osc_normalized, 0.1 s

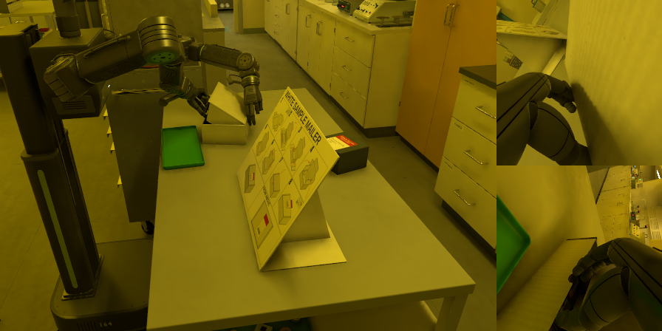R 450 5 83, 55 -8 -83, 16 99 1, 45, tips 12 11 105, 19 68 105, 5 69 105, -8 33 55, -18 33 50. L 615 -21 54, 13 -9 -99, 17 98 -7, 56, tips 12 -7 105, 20 -75 106, 5 -75 105, -9 -35 51, -18 -34 46. Base. Camera 404 -1365 621, 12 86 -49, 99 -15 -2

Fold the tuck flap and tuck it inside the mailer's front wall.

[0.001, -0.001, -0.002, 0.023, 0.038, -0.024, -0.11, 0.000, 0.000, 0.000, 0.000, 0.000, 0.000, 0.004, -0.010, -0.002, 0.000, 0.000, 0.000, 0.000, 0.000, 0.000, 0.000, 0.000, 0.000, 0.000, 0.000, 0.000, -0.49, 0.000, 0.000, 0.000, 0.000, 0.000, 0.000, 0.000, 0.000, 0.000, 0.000, 0.000, 0.000, 0.000, 0.000, 0.000, 0.000, 0.000, 0.000]
